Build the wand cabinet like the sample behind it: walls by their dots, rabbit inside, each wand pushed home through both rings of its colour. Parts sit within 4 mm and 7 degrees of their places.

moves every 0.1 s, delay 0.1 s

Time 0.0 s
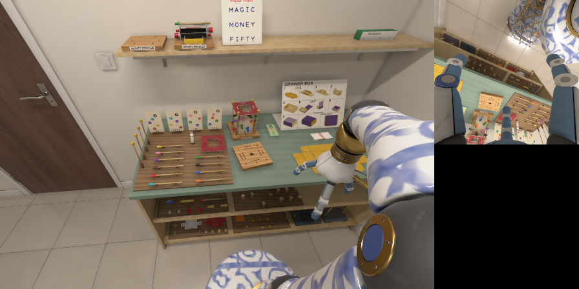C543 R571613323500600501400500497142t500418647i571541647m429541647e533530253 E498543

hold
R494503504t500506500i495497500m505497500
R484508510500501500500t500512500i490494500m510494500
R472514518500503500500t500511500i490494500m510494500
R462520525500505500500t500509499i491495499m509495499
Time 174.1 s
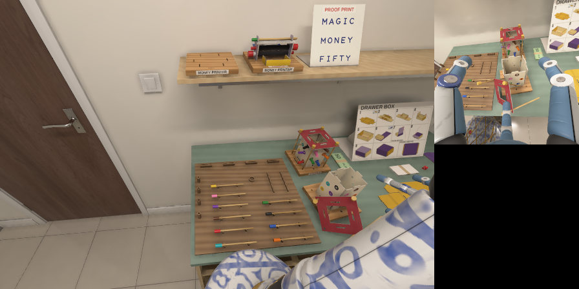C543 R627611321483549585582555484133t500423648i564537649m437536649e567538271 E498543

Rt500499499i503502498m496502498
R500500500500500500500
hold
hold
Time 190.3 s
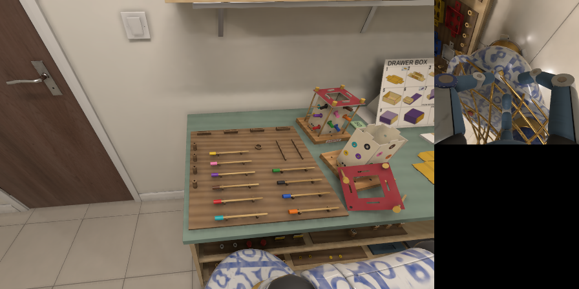C544 R589745256494598520509521403037t500472634i522513633m478513633e617614278 E498543

R482517499492502497500t500503499i496498500m504497500
R483517500492502498500t500505499i498499500m502499500
R482518500491502498500t500500499i497498499m503498499
R482517499491502498500t500500499i495497498m505497498
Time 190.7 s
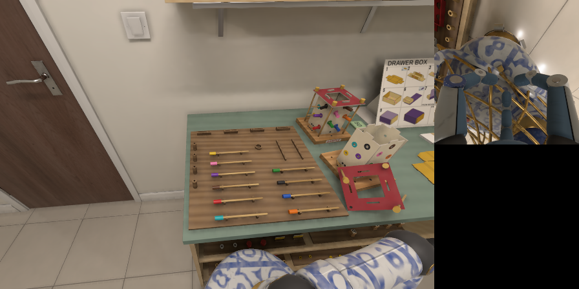C543 R581752255498600508507509401029t500476633i519511632m481511632e613625289 E498543

R483516499492502498500t500501500i500499500m500500501
R485516500494502498500t500503499i498499499m502499499
R500500500500500500500t500502500i502501501m498501501
R500500501t500501500i500501500m500500499
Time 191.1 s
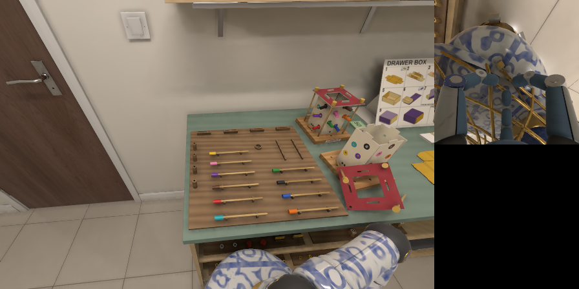C543 R578756255499600504505504400026t500477632i517510632m483510632e610630294 E498543

Rt500503499i497499498m503499498
Rt500504499i496497498m504497498
Rt500503499m504498498
Rt500502499
Rt500502500i499500500e502499495
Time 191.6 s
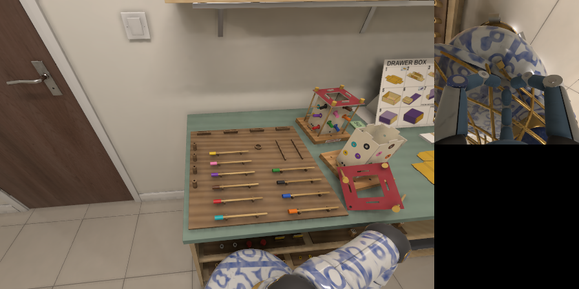C543 R578755255499600504505504400017t500481631i513507630m487508630e610630294 E498543

Rt500502500e505497489
Re506496487
hold
hold
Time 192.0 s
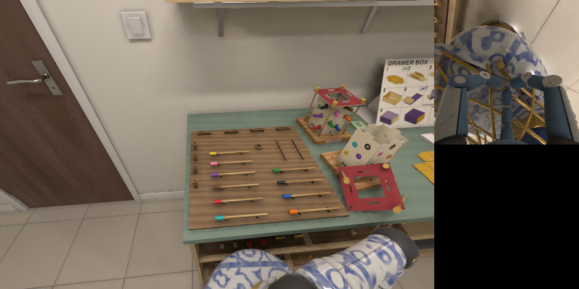C543 R578755255499600504505504400016t500482631i513508630m487508629e612629290 E498543

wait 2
Rt500497502i505503503m495503503
Rt500496502m494503503 B494503500
B483510500
B473516500
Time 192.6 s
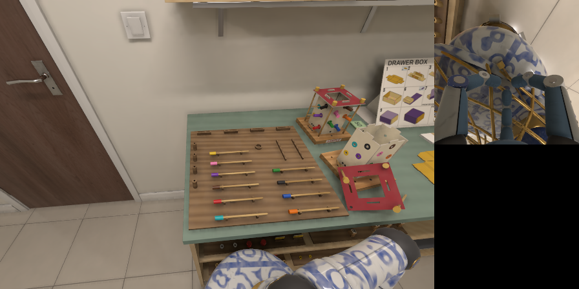C544 R578755254499600503505503400024t500479632i517510632m483510632e611629288 E498543

B470518500
B474515500
Ri501500500 B485508499
hold
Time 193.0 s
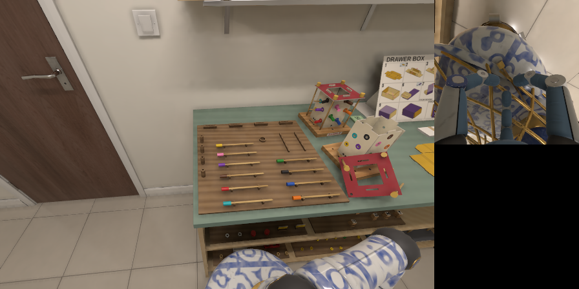C543 R578755255499600504505504400026t500478633i518510633m482511632e612629290 E498543

hold
hold
hold
R498508500499500500500
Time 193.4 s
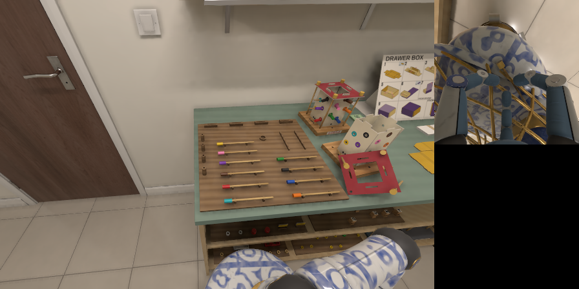C543 R578755255499600504505504400027t500478633i519510633m482511632e612629290 E498543

R495516500498500499500
R494519500497500499500
R495518501497501499500
R497514501
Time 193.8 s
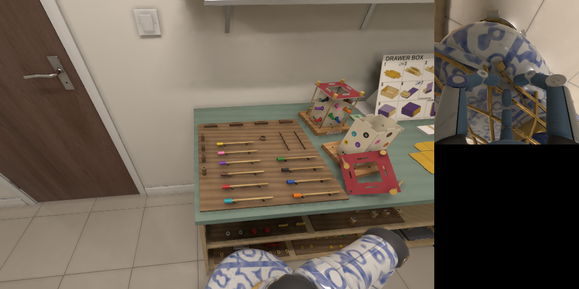C544 R576762255500600501505501400027t500478633i519510633m482511632e608636293 E498543

R499511500
R500508499
R500507500
hold
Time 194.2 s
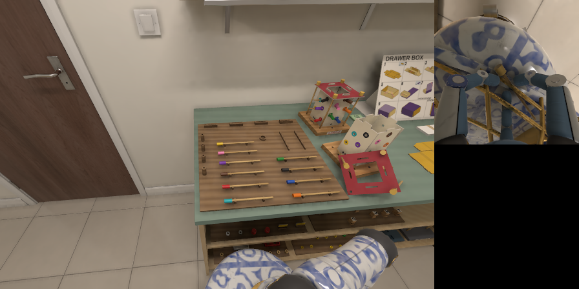C544 R576766255500600500504500400027t500478633i519510633m482511632e607640293 E498543

hold
hold
Rt500505500i495498500m504498500
hold
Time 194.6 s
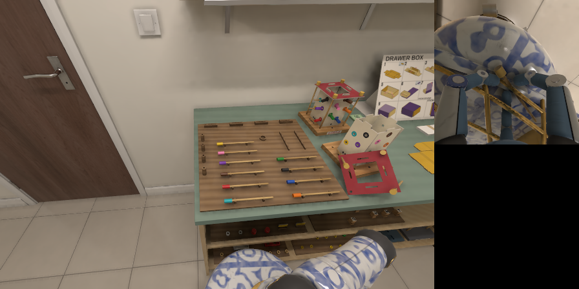C544 R575767255500600500504500400025t500479633i518510633m482510632e607640293 E498543

Rt500505500i495497500m504498500
Rt500504500i495497500m504498500
Rt500504500i495497500m504498500
Rt500504500i495497500m504498500
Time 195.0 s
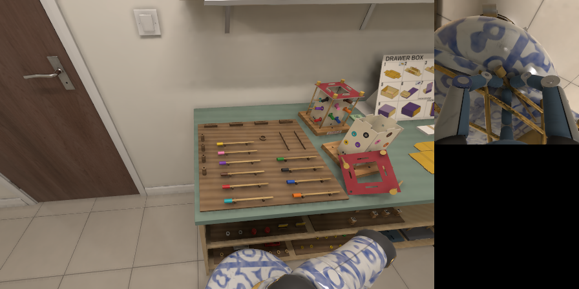C544 R575767255500600500504500400013t500486633i511507633m487508632e607640293 E498543

Rt500504500i495497500m504497500
Rt500505500i499500500m504497500
Rt500505500i500500499m505497500
Rt500506499m505498499
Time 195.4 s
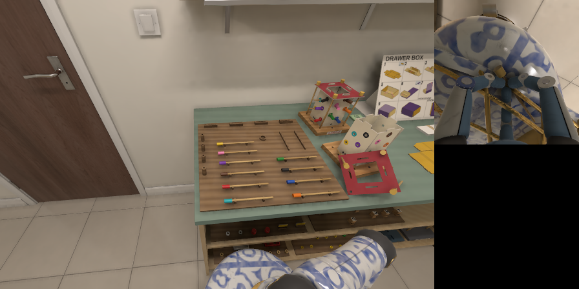C544 R575767255500600500504500400006t500490634i510506634m491505633e607640293 E498543

Rt500506499m505498499
Rt500502498i497497498m502499498
Rt500503497i494496496m505498496
Ri493496496
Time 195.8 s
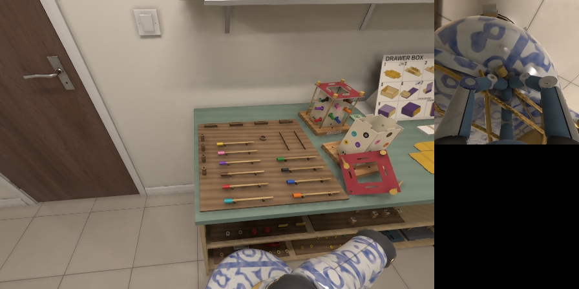C544 R575767255500600500504500400003t500492633i510506633m493504633e607640293 E498543

hold
Rt500502498i495497497m504498497
Rm503499497
hold
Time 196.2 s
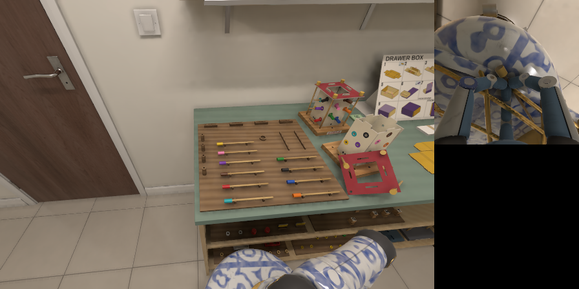C544 R575767255500600500504500400003t500492633i510506633m492503633e607640293 E498543

hold
R500498500
R500496500
R500495500e502496499
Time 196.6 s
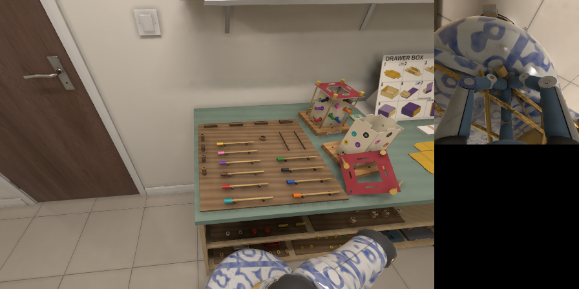C544 R575766255500600500504500400003t500492633i510506633m492503633e607639293 E498543

R500495500e502496499
R500496500e501496501
R500497500e500497502
R500498500e501498500
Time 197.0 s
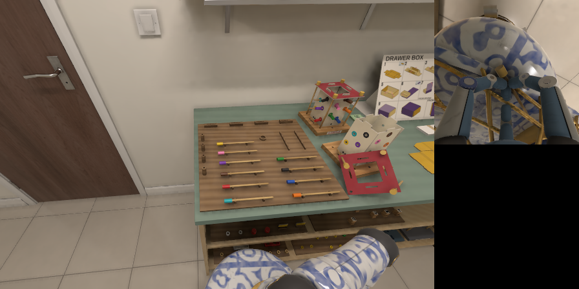C544 R575765255500600500504500400003t500492633i510506633m492503633e608638294 E498543

Re501499499
hold
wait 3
R502499503
R504498507
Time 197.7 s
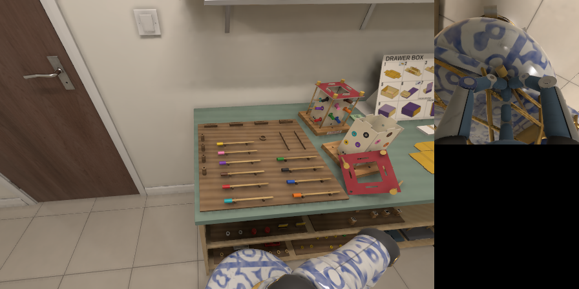C544 R575764255500600500504500400003t500492633i510506633m492503633e608637294 E498543

R505498509501500500500
R505499510
R505499510502500500500
R506499511
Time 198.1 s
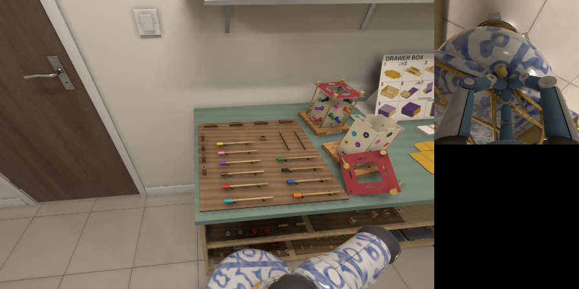C543 R578764259500600501504501400003t500492633i510506633m492503633e608635295 E498543

R506498512502500500500
R507498513e502492499
R508498513502500500500
R508498515502500500500
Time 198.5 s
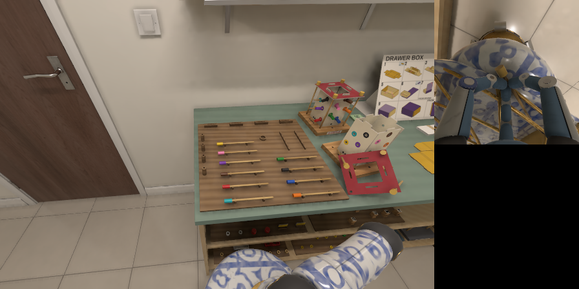C543 R580763264500600503504503400003t500492633i510506633m492503633e609631295 E498543

R508497516503500500500
R508497516504500500500
R508497517504500500500
R508496518504500500500
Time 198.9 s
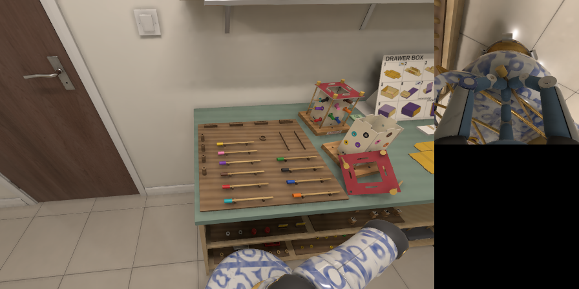C543 R584762271500600508504508400003t500492633i510506633m492503633e609628295 E498543

R509495519505500500500
R510494519505500500500e506488491
R512493518506500500500e507487489
R513491516507500500500e508487485
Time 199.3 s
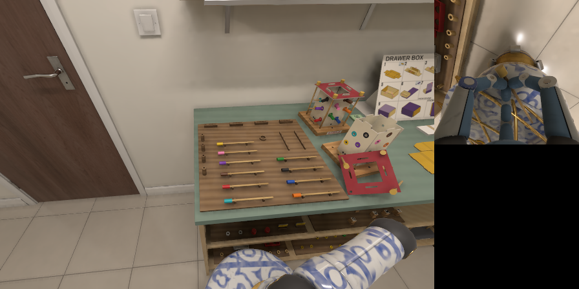C544 R588760280500599515504515401003t500492633i510506633m492503633e611623293 E498543

R514488513507500500500e509484482
R514485511507500500500e509481481
R514482509506500501500e508480480
R514480508506499501500e507479478
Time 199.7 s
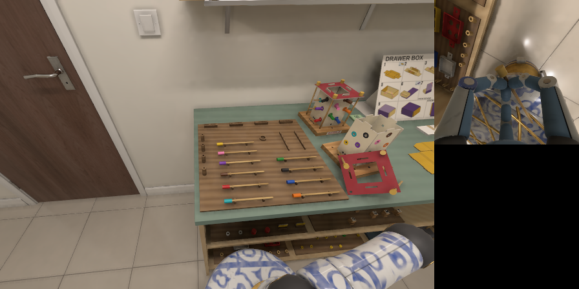C544 R594754285500597524504524403003t500492633i510506633m492503633e615615285 E498543

R513479506505500500500e506476479
R512479504505500500500
R511480502505500500500
R511482501504500500500
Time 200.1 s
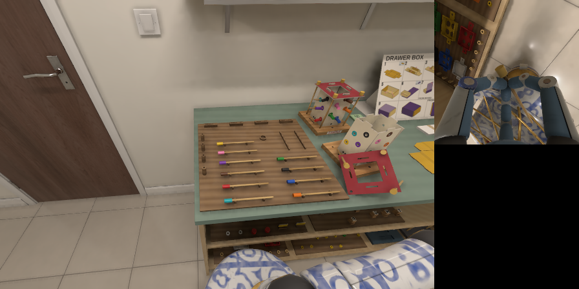C544 R599745288500595531505531405003t500492633i510506633m492503633e617605277 E498543

R506490501
hold
R500499500
hold
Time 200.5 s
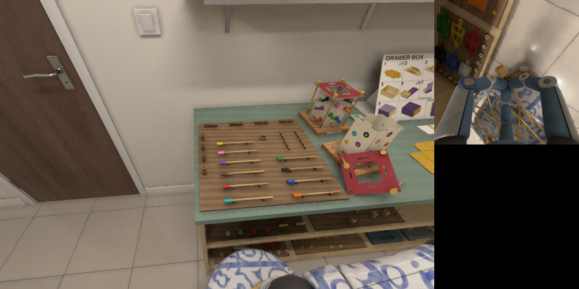C544 R601741288500594533504533406003t500492633i510506633m492503633e617602274 E498543

hold
R500498500e501498498
R500493500e501493498
R500488500e500488500
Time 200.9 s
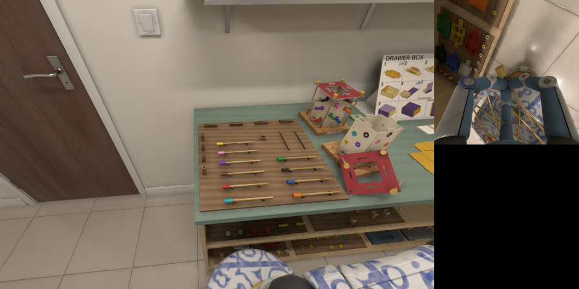C543 R601742288500594533504533406003t500492633i510506633m492503633e617602274 E498543

R500483500e500483501
R500478500e500478500
R500473500e500473500
R500472500e499472500
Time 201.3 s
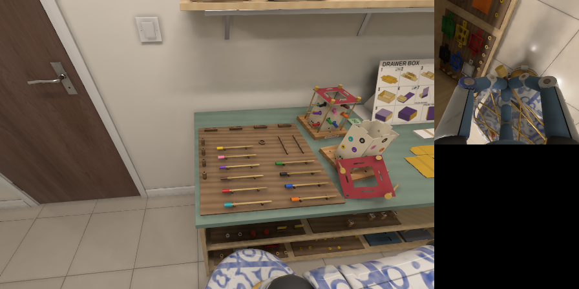C543 R601741288500594533504533406003t500492633i510506633m492503633e617601274 E498543

R500477500e500477500
R500479500e500479500
R500478500e500478500
R500478500e500478500
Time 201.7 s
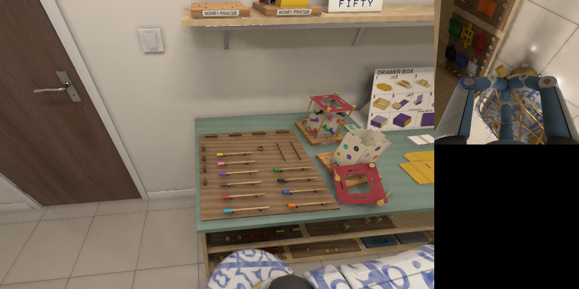C544 R601740288500594533504533406003t500492633i510506633m492503633e617600274 E498543

R500480500e500480500
R500481500e500482500
R500480500e500480500
R500480500e500481500
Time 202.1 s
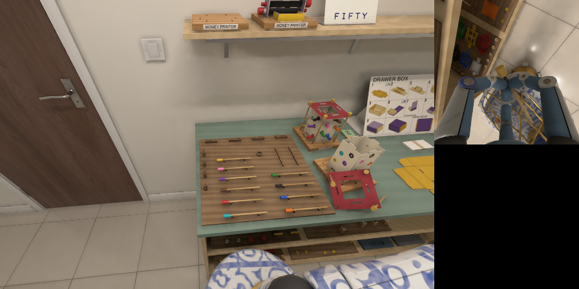C544 R601740288500594533504533406003t500492633i510506633m492503633e617600274 E498543

R500480500e500480500
R500481500e500481500
R500482500e500482499
R500482500e500482499
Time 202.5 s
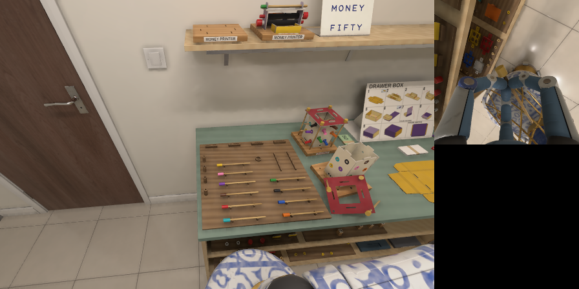C544 R601740288500594533504533406003t500492633i510506633m492503633e617600274 E498543

R500483500e500483500
R500484500e500484500
R500485500e500485500
R500485500e500486500
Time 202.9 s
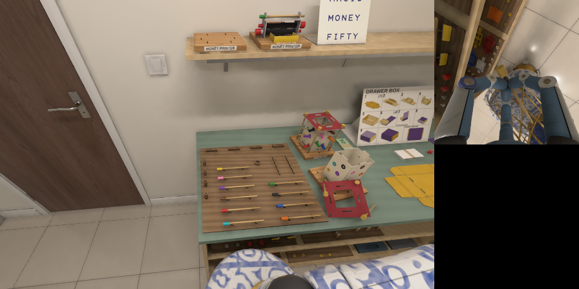C544 R601739288500594533504533406003t500492633i510506633m492503633e617600274 E498543

R500484500e500485500
R500483500e500483500
R500484500e500485500
R500486500e501486500
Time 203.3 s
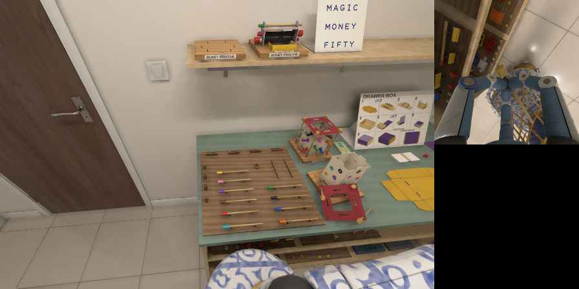C543 R601739288500594533504533406003t500492633i510506633m492503633e617600274 E498543

R500489500e501490501
R500494500e501494500
hold
hold
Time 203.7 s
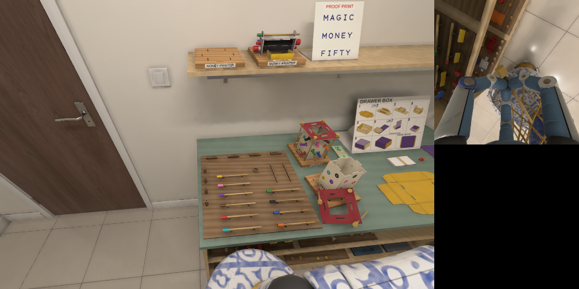C544 R601742288500594533504533406003t500492633i510506633m492503633e617603274 E498543

hold
hold
R510490502502498498500
R520481504504497495500
R529473504505496493500
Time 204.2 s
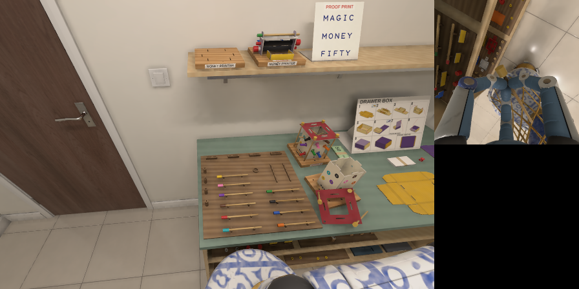C544 R604739288501594535507535407003t500492633i510506633m492503633e617599272 E498543

R533468503506495492500
R534465501506494491500e494468478
R533463499505493490500e492468479
R531462498504492490500m504499497
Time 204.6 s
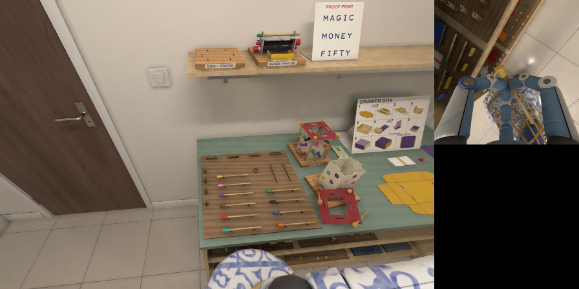C543 R618725290509590543519541411003t500492633i510506633m492503633e614586264 E498543

R529461498504491489500t500503498
R527460498503490489500t500502498m504499498
R525459498502489489500m504499497
R522459498501487489500t500503498
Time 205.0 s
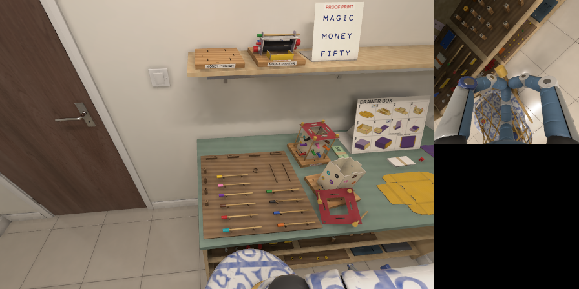C543 R631708289517586549538540417003t500492633i510506633m492503633e608572260 E498543

R520457498500486489500i494496497m505498497e480470493
R516458499499485489500i495497497m504499497
R514458500497483488500i494496497m505499497
R511458502496482488500t500503497
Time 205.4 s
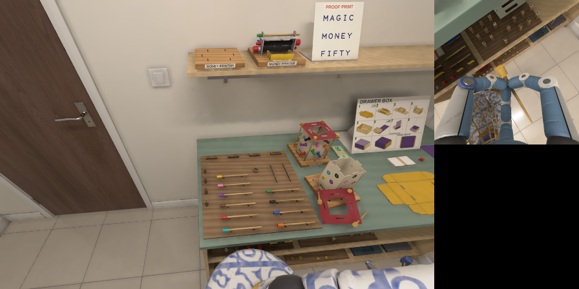C543 R639689289520583552561531427003t500492633i510506633m492503633e598559259 E498543

R508458504495481488500
R505460506494479488500
R503461508493478488500
R501462510492478489500
